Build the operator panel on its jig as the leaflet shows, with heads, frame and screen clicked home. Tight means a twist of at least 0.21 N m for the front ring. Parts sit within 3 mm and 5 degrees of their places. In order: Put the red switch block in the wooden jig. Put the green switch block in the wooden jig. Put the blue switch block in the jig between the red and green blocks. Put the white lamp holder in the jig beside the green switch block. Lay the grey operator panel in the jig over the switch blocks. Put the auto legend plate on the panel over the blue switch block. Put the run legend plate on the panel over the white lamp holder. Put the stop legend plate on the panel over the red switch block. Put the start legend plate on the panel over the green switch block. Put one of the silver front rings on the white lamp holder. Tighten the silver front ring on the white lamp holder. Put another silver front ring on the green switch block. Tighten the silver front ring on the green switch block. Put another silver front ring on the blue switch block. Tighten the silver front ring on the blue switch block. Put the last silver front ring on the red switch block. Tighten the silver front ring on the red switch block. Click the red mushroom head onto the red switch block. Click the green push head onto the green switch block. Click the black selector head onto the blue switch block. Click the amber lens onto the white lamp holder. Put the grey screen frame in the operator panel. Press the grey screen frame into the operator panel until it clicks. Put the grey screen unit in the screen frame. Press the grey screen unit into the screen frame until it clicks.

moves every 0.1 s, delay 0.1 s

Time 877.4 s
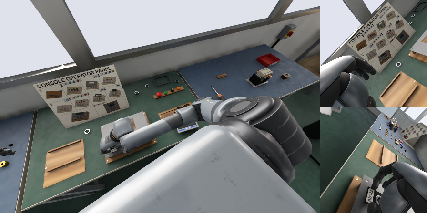C558 R435662285498600499403498476015t517524608i526567609m506545564r487542557e546605314 L366606258500600500512500401085t517504623i528402625m506402624r487459567e408590162 E467557

hold
hold
R500501500501500500500
R500503499501500499500
R500503499
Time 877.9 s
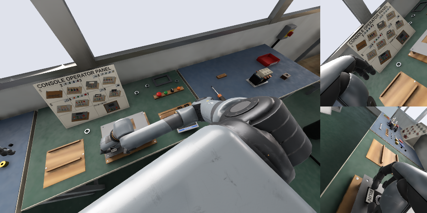C558 R435662285499600500403499476015t517524608i526567609m506545564r487542557e546605313 L366606258500600500512500401085t517504623i528402625m506402624r487459567e408590162 E467557

R500502500
R500502500
R500502500
hold
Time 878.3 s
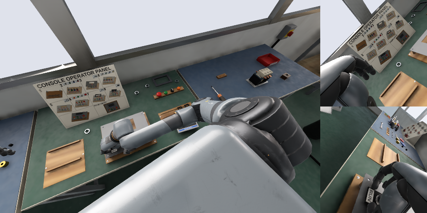C558 R435663285499600500403499476015t517524608i526567609m506545564r487542557e545605313 L366606258500600500512500401085t517504623i528402625m506402624r487459567e408590161 E467557

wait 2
Rt501502500i500497499
Rt500499500i500499500
Ri500501500
Rt500498500i500502500
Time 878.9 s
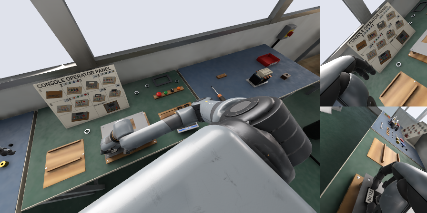C558 R435663285499600500403499476016t518523608i526567609m506545564r487542557e545606313 L366606258500600500512500401085t517504623i528402625m506402624r487459567e408590161 E467557

Rt500498500i500504500m500500501r500500501
Rt500499500m500499505r500499505
Rm500498507r500498506
Rm500499507r500498506
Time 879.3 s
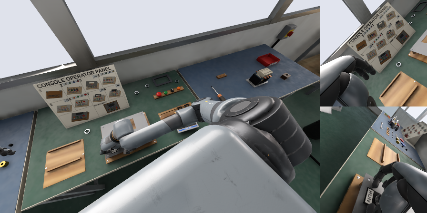C558 R435663285499600500403499476019t517522608i526570609m506544567r487541560e545606313 L366606258500600500512500401085t517504623i528402625m506402624r487459567e408590162 E467557

Rt500501500m500500506r500499505
hold
hold
R501493500
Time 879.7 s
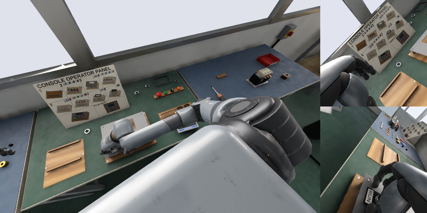C558 R435663285499600500403499476018t518522608i526571609m506543574r487540566e545606313 L366606258500600500512500401085t517504623i528402625m506402624r487459567e408590161 E467557

R502486501r500500501
R509483506
R519485513t500497500i500502500e519486512
R531489521t500494500i501505500
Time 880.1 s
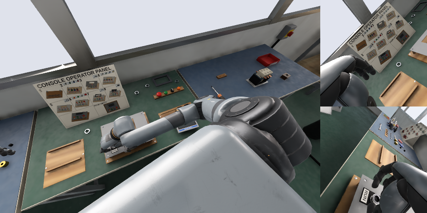C558 R438658287499600500403499476018t518523608i526571609m506543574r487540567e547604315 L366606258501600500512500401085t517504623i528402625m506402624r487459567e408590162 E467557

R540492527
R547496531
R549498533500499500500
R550499534
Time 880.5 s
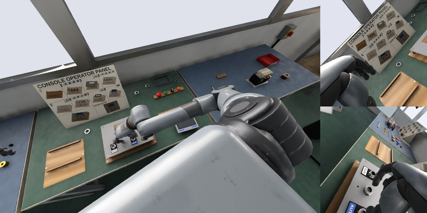C558 R456655299499600500403499476026t518517608i527575609m506543574r487540567e564594320 L366606258500600500512500401085t517504623i528402625m506402624r487459567e408590161 E467557

R550499534
R551500534
R550500534500500500500
R550500535
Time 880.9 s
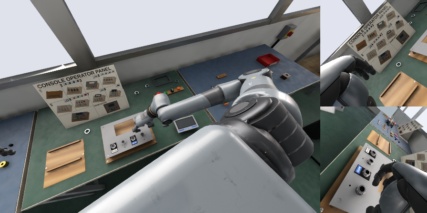C558 R478655314499600500403499475026t518517608i527576609m506543574r487540567e582576321 L366606258500600500512500401085t517504623i528402625m506402624r487459567e408590161 E467557

R550500535
R550499534
R551500535
R551500535
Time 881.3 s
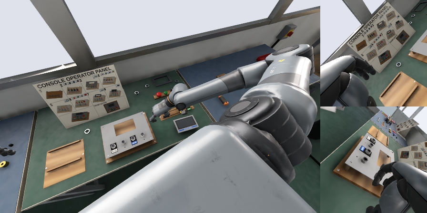C558 R499655329498600500403498475026t518517608i527576609m506543574r487540567e591555320 L366606258500600500512500401085t517504623i528402625m506402624r487459567e408590161 E467557

R551501534
R550503532
R548505531499499500500
R541510527
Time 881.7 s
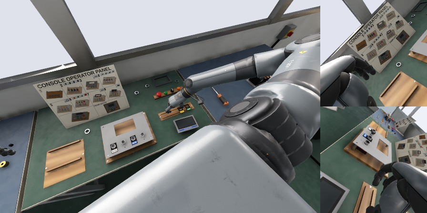C558 R519656342498600501403499475026t518517608i527576609m506543574r487540567e595545317 L366606258500600500512500401085t517504623i528402625m506402624r487459567e408590161 E467557

R534515522
R522517514
R511516507
R503509503
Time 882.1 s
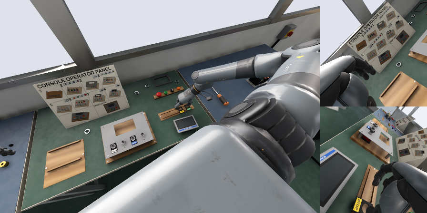C558 R533662351498600500403498475026t518517608i527576609m506543574r487540567e596548316 L366606258500600500512500401085t517504623i528402625m506402624r487459567e407590161 E467557

R501503500
hold
R500500499
R500501500
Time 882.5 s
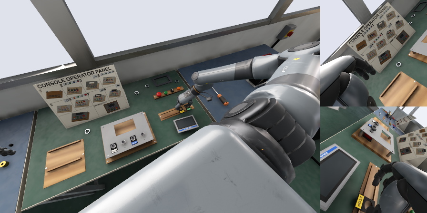C558 R535664352498600500403498475026t518517608i527576609m506543574r487540567e595550316 L366606258500600500512500401085t517504623i528402625m506402624r487459567e408590162 E467557

R500508500
R500516500e495509505
R500521500499501500500e494514505
R499522500
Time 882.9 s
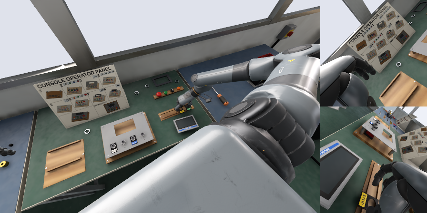C558 R534669352498600500403498475026t518517608i527576609m506543574r487540567e594553317 L366606258500600500512500401085t517504623i528402625m506402624r487459567e408590162 E467557

R500518499
R501511500
R501504500
hold
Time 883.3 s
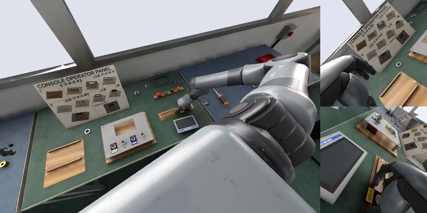C558 R534675352498600499403498475026t518517608i527576609m506543574r487540567e593559318 L366606258500600500512500401085t517504623i528402625m506402624r487459567e408590161 E467557

hold
Rt500503500i500497500
R500501500t500505500i500495500
Rt500505500i500495500
Ri500495500
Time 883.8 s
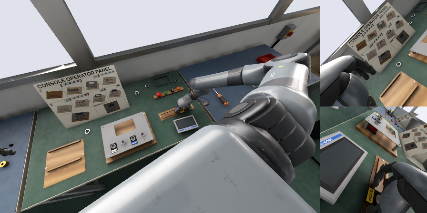C558 R534676352498600499403498475022t518519608i526573609m506543574r487540567e593559318 L366606258500600500512500401085t517504623i528402625m506402624r487459567e408590161 E467557

Rt500502500i500495500
Rt500502500i500495500
Rt500503500i500495500
Rt500502500
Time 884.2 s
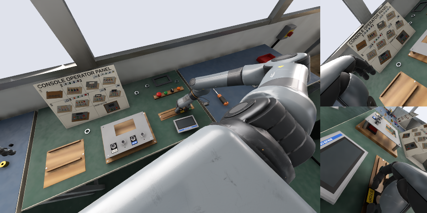C558 R534676352498600499403498475016t518523608i526567609m506543574r487540567e593559318 L366606258500600500512500401085t517504623i528402625m506402624r487459567e408590161 E467557

Rt500501499i500498499r500500499
Rt500503498i500496497m500500497r500500497
hold
Rt500505498i499493497m500500497r500500497
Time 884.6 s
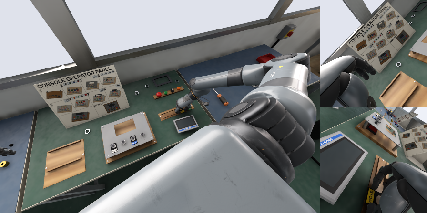C558 R534676352498600499403498475015t518523608i526566609m506543573r487540565e593559318 L366606258500600500512500401085t517504623i528402625m506402624r487459567e408590161 E467557

Rm500500497r500500497
hold
Rm500500497r500500497
hold
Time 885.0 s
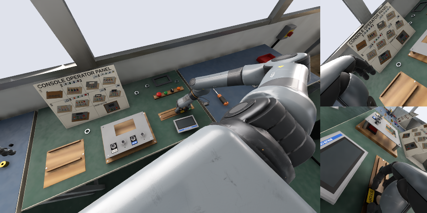C558 R534676352498600499403498475015t517524608i526567609m506544569r487540562e593559318 L366606258500600500512500401085t517504623i528402625m506402624r487459567e408590162 E467557

Rm500500497r500500497
hold
Rm500500497r500501498
hold
hold
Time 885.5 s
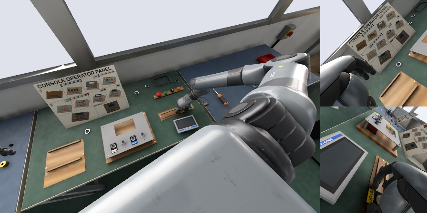C558 R534676352498600499403498475015t517524608i526567609m506544566r487540558e593559318 L366606258500600500512500401085t517504623i528402625m506402624r487459567e408590161 E467557

R500497500m500501499r500501499
R499493500
R498491499
R496490497
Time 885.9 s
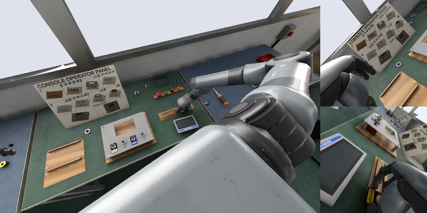C558 R534674352498600499403498476015t517524608i526567609m506544564r487542557e593558318 L366606258500600500512500401085t517504623i528402625m506402624r487459567e408590161 E467557

R489488491
R480487484
R470487476500501500500
R462487469
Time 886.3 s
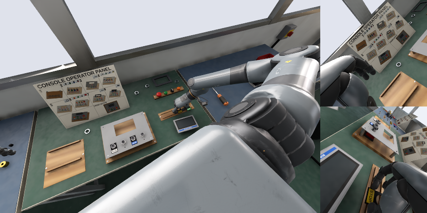C558 R529669348498600499403498475015t517524608i526567609m506545564r487542557e594554318 L366606258500600500512500401085t517504623i528402625m506402624r487459567e407590161 E467557

R458488466
R456489464500500500500
R457490464
R458491465499501500500
